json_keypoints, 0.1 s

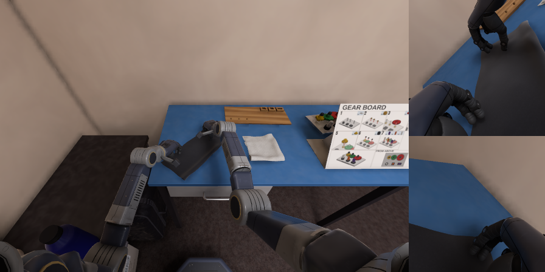R 715 -17 861, 20 7 -98, 92 34 21, 31, tips 15 24 125, 24 70 126, 6 70 125, -10 40 66, -21 39 59. L 575 141 861, 20 -7 -98, -92 34 -21, 30, tips 15 -24 125, 24 -70 125, 6 -70 125, -9 -40 66, -21 -39 60. Base. Head 0 46. Camera 114 1 1478, 70 0 -72, 0 -100 0
{"right": {"points": [691.4, -25.9, 978.4, 691.4, -26.0, 855.7, 738.5, -8.8, 866.4], "thumb": [14.9, 23.7, 124.6], "index": [23.9, 69.9, 125.5], "middle": [6.1, 70.0, 125.0], "ring": [-9.8, 40.3, 65.8], "little": [-21.3, 39.3, 59.2]}, "left": {"points": [551.4, 150.3, 978.1, 552.1, 149.8, 855.5, 598.3, 132.7, 866.2], "thumb": [14.9, -24.4, 124.6], "index": [23.8, -69.6, 124.9], "middle": [6.0, -70.2, 125.1], "ring": [-9.5, -40.0, 66.1], "little": [-21.2, -39.0, 59.6]}, "base": [0.0, 0.0, 0.000], "head": [0.002, 0.799]}

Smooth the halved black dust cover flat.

{"right": {"points": [692.5, -20.4, 974.4, 692.3, -20.1, 851.5, 739.5, 0.8, 862.9], "thumb": [16.6, 22.1, 124.8], "index": [24.2, 69.6, 125.7], "middle": [6.1, 69.8, 125.1], "ring": [-9.8, 40.2, 65.8], "little": [-20.9, 39.3, 58.8]}, "left": {"points": [536.7, 141.5, 975.4, 535.2, 141.8, 852.4, 586.3, 126.4, 863.9], "thumb": [16.1, -20.3, 125.4], "index": [23.7, -69.7, 124.9], "middle": [5.9, -70.5, 125.1], "ring": [-9.5, -40.0, 66.2], "little": [-21.0, -39.0, 59.1]}}
